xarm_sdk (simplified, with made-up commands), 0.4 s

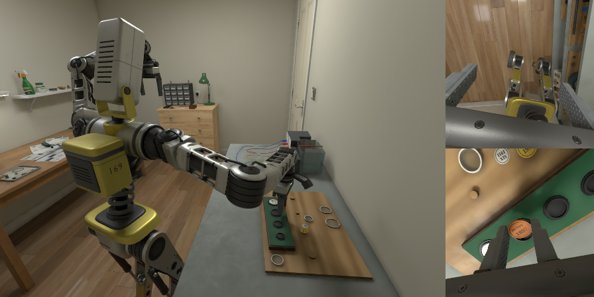R 253 -539 71, 0 0 -100, -100 5 0, 30. L 368 166 453, 0 0 -100, 0 -100 0, 110. Base. Camera -421 -664 591, 81 45 -39, 47 -88 -4
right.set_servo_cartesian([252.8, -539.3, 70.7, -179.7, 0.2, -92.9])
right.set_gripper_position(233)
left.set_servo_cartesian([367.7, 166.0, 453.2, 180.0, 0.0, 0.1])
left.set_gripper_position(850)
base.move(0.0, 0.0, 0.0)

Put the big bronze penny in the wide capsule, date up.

right.set_servo_cartesian([252.4, -534.7, 63.4, -179.8, 0.3, -92.9])
right.set_gripper_position(156)
left.set_servo_cartesian([367.9, 165.9, 453.2, 180.0, 0.0, 0.1])
